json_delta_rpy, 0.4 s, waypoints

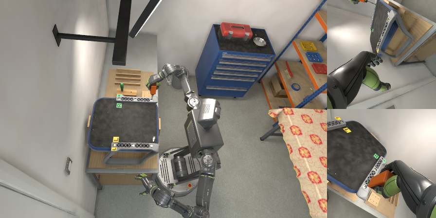R 329 -379 1226, -3 -2 -100, 100 -3 -2, 36, tips 16 21 124, 20 71 125, 4 72 125, -13 68 122, -27 68 109. L 488 303 1166, 58 0 -81, 2 100 1, 73, tips 15 -3 125, 21 -91 126, 4 -91 125, -13 -91 122, -27 -92 108. Base. Camera 567 560 2486, -19 -50 -84, -98 15 13

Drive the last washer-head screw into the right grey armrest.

{"right": {"position": {"x": 0.2, "y": -0.5, "z": -1.6}, "grip": 0.21, "thumb": {"thumb_x": 1.1, "thumb_y": 43.0, "thumb_z": -18.0}, "index": {"index_x": 0.4, "index_y": -25.0, "index_z": -8.3}, "middle": {"middle_x": 0.5, "middle_y": -12.6, "middle_z": -4.2}, "ring": {"ring_x": 1.1, "ring_y": -6.9, "ring_z": -1.9}, "little": {"little_x": 0.1, "little_y": -0.1, "little_z": 0.0}}, "left": {"position": {"x": -0.2, "y": 0.2, "z": 0.0}, "thumb": {"thumb_x": 0.0, "thumb_y": 0.7, "thumb_z": 0.1}, "index": {"index_x": 0.0, "index_y": 0.1, "index_z": 0.0}, "middle": {"middle_x": 0.0, "middle_y": -0.2, "middle_z": 0.0}, "ring": {"ring_x": 0.0, "ring_y": 0.6, "ring_z": -0.1}, "little": {"little_x": 0.0, "little_y": 0.2, "little_z": -0.2}}, "base": {"forward": 0.1, "left": 0.0, "turn_left": 0.0}}
